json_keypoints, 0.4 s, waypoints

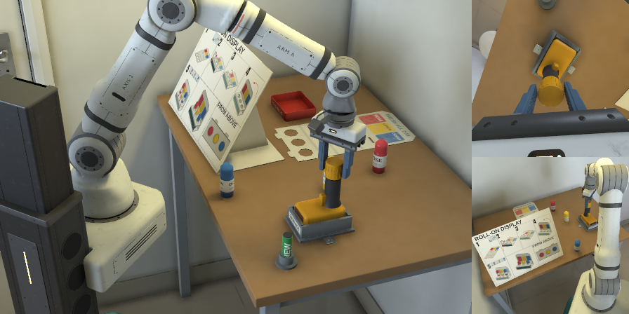R 257 -503 154, -1 0 -100, 14 99 0, 48. Base. Camera -998 -931 1024, 74 40 -54, 47 -88 -1
{"arm": {"points": [257.9, -503.2, 273.8, 252.6, -536.4, 153.7, 261.9, -469.4, 153.8]}, "base": [0.0, 0.0, 0.000]}

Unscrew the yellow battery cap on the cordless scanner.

{"arm": {"points": [258.2, -503.5, 273.7, 228.6, -521.2, 153.9, 285.3, -484.3, 153.5]}}
